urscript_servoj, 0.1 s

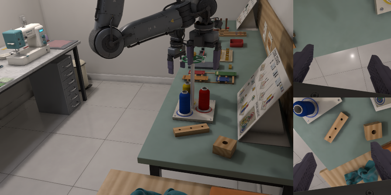R joints -15 20 -37 129 22 -106 130, 260 -132 316, 0 0 -100, 94 -35 0, 94. L joints 34 54 -120 114 -15 -52 -87, 90 239 138, 0 -1 -100, -44 -90 1, 94. Torso joints 776. Base. Camera 347 -1099 688, -28 84 -47, 96 28 -7
servoj([-0.2670, 0.3468, -0.6391, 2.2577, 0.3852, -1.8549, 2.2643]) # right
rq_move(0) # right
servoj([0.5980, 0.9369, -2.0894, 1.9838, -0.2602, -0.9100, -1.5176]) # left
rq_move(0) # left
set_torso([0.776])
set_base([0.000, 0.000, 0.0000])

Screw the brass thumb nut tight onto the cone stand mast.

servoj([-0.3083, 0.3285, -0.5559, 2.2278, 0.4130, -1.8098, 2.1547]) # right
